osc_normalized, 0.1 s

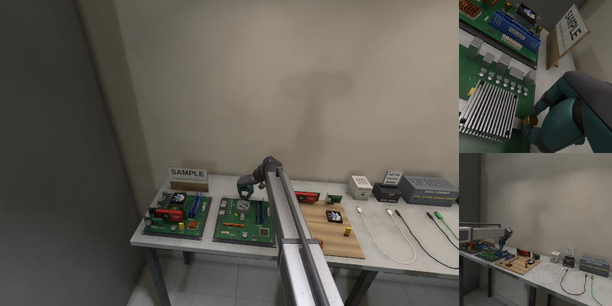R 853 114 45, 0 1 -100, 38 92 1, 0, tips 15 35 123, 18 62 122, 6 35 81, -8 30 74, -17 31 64. Base. Camera 45 173 782, 85 1 -52, 2 -100 0

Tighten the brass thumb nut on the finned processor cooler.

[0.000, 0.000, 0.000, 0.000, 0.000, 0.000, 1.00, -0.031, -0.126, 0.049, -0.023, 0.135, 0.043, 0.000, 0.000, 0.000, 0.000, 0.000, 0.000, 0.000, 0.000, 0.000, 0.000, 0.000, 0.000]
